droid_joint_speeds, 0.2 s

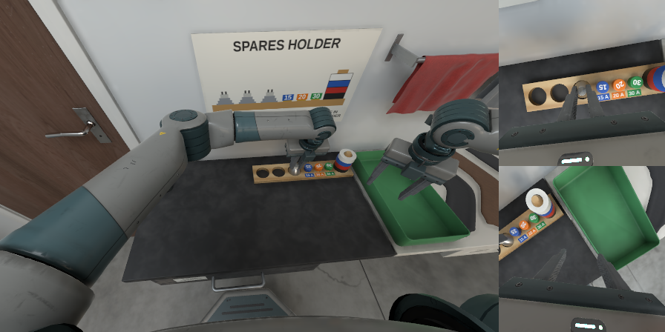R joints 111 82 -115 136 -100 85 -84, 417 -435 947, 11 -9 -99, -66 -75 0, 78. L joints 78 -13 -93 73 64 -86 88, 597 -222 855, 26 0 -97, 1 -100 0, 21. Torso joints 703. Base. Head -4 50. Camera 132 -9 1424, 64 -4 -77, -7 -100 0

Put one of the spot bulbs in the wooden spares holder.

[0.00, 0.00, 0.00, 0.00, 0.00, 0.00, 0.00, 0.39, 0.01, 0.00, 0.00, -0.01, 0.01, -0.01, -0.01, 0.67, 0.000, 0.000, 0.000, 0.00, 0.00, 0.00]
